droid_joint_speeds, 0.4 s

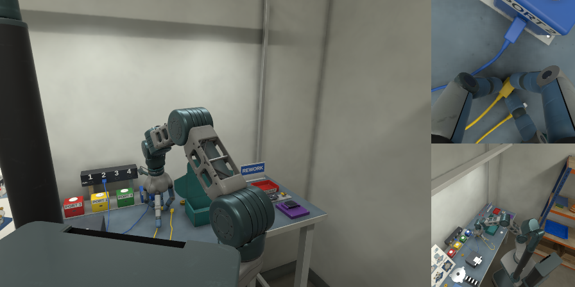R joints 31 -81 41 82 9 51 113, 539 263 20, 13 1 -99, 34 -94 4, 13, tips 0 -15 158, 26 0 157, 0 17 159, -131 0 131. Torso joints 569. Base. Camera -305 -121 543, 94 18 -27, 19 -98 0

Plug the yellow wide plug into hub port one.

[-0.05, 0.04, -0.19, -0.03, 0.05, 0.22, -0.06, 1.00, 0.000, 0.005, -0.003, 0.000, 0.000, 0.000, 0.000, -0.003, -0.001, 0.000, 0.000, 0.000, 0.000, 0.000, 0.000, 0.000]
